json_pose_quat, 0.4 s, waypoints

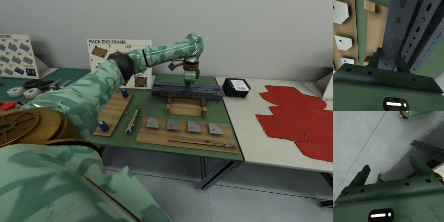R 342 -457 207, 0 -1 -100, 0 100 -1, 110. L 613 305 102, 1 0 -100, 81 59 1, 40. Base. Head 42 46. Camera 180 54 448, 51 47 -72, 67 -74 0
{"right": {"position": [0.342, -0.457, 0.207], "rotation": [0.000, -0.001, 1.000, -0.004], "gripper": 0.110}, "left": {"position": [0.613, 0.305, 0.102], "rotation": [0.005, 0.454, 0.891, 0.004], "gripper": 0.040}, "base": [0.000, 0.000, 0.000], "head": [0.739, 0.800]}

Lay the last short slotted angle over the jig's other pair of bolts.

{"left": {"position": [0.519, 0.381, 0.120], "rotation": [0.005, 0.244, 0.970, 0.002], "gripper": 0.000}, "head": [0.737, 0.799]}
